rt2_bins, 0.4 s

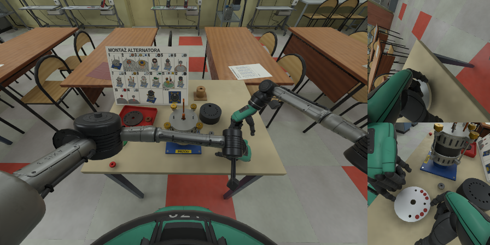R 444 -263 854, -40 -18 -90, 7 97 -22, 59, tips 14 -4 124, 14 98 125, 6 44 74, -10 40 66, -21 39 59. L 337 -188 856, 39 20 -90, 3 97 23, 60, tips 15 4 125, 17 -99 125, 7 -43 74, -10 -41 66, -22 -40 59. Base. Head 0 48. Camera 104 0 1365, 63 0 -78, 0 -100 0

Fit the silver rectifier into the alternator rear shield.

0 129 128 141 127 138 128 104 128 128 128 129 127 128 128 128 128 128 128 128 128 128 128 127 128 140 129 118 128 104 128 128 128 127 129 128 128 128 128 128 128 128 128 128 128 128 128 128 128 128
